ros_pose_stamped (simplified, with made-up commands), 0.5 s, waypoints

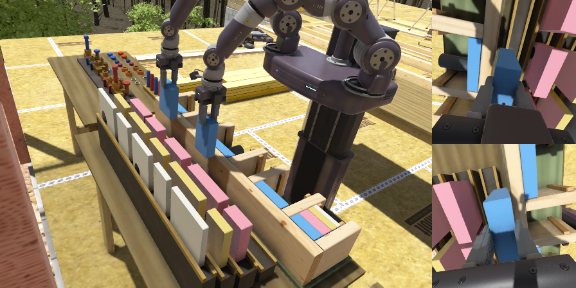R 413 -428 312, 0 0 -100, -100 1 0, 36. L 418 -111 310, 1 0 -100, 100 0 1, 36. Base. Camera 960 674 841, -50 -67 -55, -83 54 10
right_pose: {position: {x: 0.4125, y: -0.4284, z: 0.3119}, orientation: {x: 0.705, y: -0.709, z: 0.003, w: 0.000}}
right_gripper: {position: 0.0358}
left_pose: {position: {x: 0.4184, y: -0.1109, z: 0.3098}, orientation: {x: 0.706, y: 0.708, z: 0.005, w: 0.003}}
left_gripper: {position: 0.0358}
base: {forward: 0.0000, left: 0.0000, turn_left: 0.000}

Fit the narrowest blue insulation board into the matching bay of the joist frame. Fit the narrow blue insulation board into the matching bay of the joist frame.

right_pose: {position: {x: 0.3241, y: -0.3415, z: 0.3092}, orientation: {x: 0.705, y: -0.709, z: -0.002, w: 0.001}}
right_gripper: {position: 0.0302}
left_pose: {position: {x: 0.3262, y: 0.0218, z: 0.3080}, orientation: {x: 0.706, y: 0.708, z: -0.001, w: 0.001}}
left_gripper: {position: 0.0302}
